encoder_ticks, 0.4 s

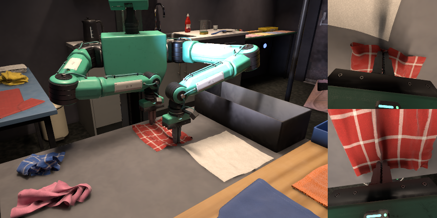R joints 85 10 -99 125 81 -85 94, 328 39 13, -1 0 -100, 35 -94 0, 2. L joints 94 33 -106 110 88 -75 97, 521 105 13, 1 0 -100, 35 -94 0, 3. Torso joints 458. Base. Camera 1364 -138 534, -90 20 -40, 23 97 -2
3012,2167,924,3466,2966,1083,3122,2,3115,2420,841,3299,3045,1189,3156,3,458,0,0,2048

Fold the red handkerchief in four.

3015,2168,929,3469,2971,1081,3123,5,3117,2421,843,3299,3049,1185,3154,6,457,0,0,2048
